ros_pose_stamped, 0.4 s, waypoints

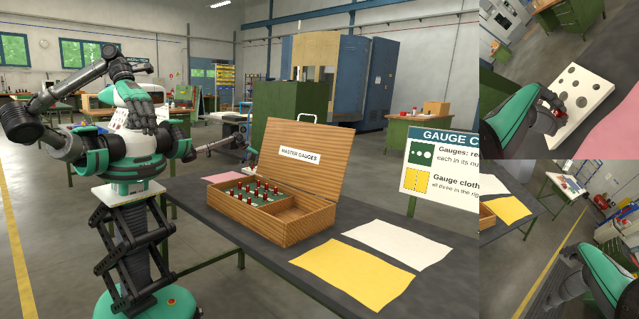R 470 -210 441, 0 0 -100, 100 0 0, 96, tips 15 -12 123, 21 106 124, 4 106 125, -13 107 122, -28 104 102. L 79 794 56, 0 0 -100, -41 -91 0, 7, tips 16 -34 124, 23 -52 124, 6 -60 126, -10 -41 57, -22 -41 52. Base. Camera 1242 -667 573, -64 73 -25, 75 66 3
right_pose: {position: {x: 0.4697, y: -0.2099, z: 0.4412}, orientation: {x: -0.707, y: -0.707, z: 0.000, w: 0.000}}
right_gripper: {position: 0.0960}
right_thumb: {thumb_x: 0.0149, thumb_y: -0.0120, thumb_z: 0.1231}
right_index: {index_x: 0.0211, index_y: 0.1056, index_z: 0.1242}
right_middle: {middle_x: 0.0039, middle_y: 0.1063, middle_z: 0.1253}
right_ring: {ring_x: -0.0126, ring_y: 0.1067, ring_z: 0.1216}
right_little: {little_x: -0.0282, little_y: 0.1044, little_z: 0.1022}
left_pose: {position: {x: 0.0792, y: 0.7943, z: 0.0560}, orientation: {x: 0.978, y: -0.210, z: 0.001, w: 0.002}}
left_gripper: {position: 0.0072}
left_thumb: {thumb_x: 0.0159, thumb_y: -0.0339, thumb_z: 0.1239}
left_index: {index_x: 0.0234, index_y: -0.0522, index_z: 0.1245}
left_middle: {middle_x: 0.0063, middle_y: -0.0599, middle_z: 0.1256}
left_ring: {ring_x: -0.0099, ring_y: -0.0412, ring_z: 0.0572}
left_little: {little_x: -0.0216, little_y: -0.0411, little_z: 0.0520}
base: {forward: 0.0000, left: 0.0000, turn_left: 0.000}

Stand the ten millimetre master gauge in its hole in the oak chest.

right_pose: {position: {x: 0.4698, y: -0.2102, z: 0.4411}, orientation: {x: -0.707, y: -0.707, z: 0.000, w: 0.000}}
left_pose: {position: {x: 0.0799, y: 0.7916, z: 0.0971}, orientation: {x: 0.978, y: -0.210, z: 0.001, w: 0.002}}
left_gripper: {position: 0.0000}
left_thumb: {thumb_x: 0.0149, thumb_y: -0.0479, thumb_z: 0.1190}
left_index: {index_x: 0.0225, index_y: -0.0489, index_z: 0.1232}
left_middle: {middle_x: 0.0053, middle_y: -0.0488, middle_z: 0.1207}
left_ring: {ring_x: -0.0099, ring_y: -0.0424, ring_z: 0.0557}
left_little: {little_x: -0.0214, little_y: -0.0413, little_z: 0.0513}
base: {forward: -0.0001, left: 0.0000, turn_left: 0.000}
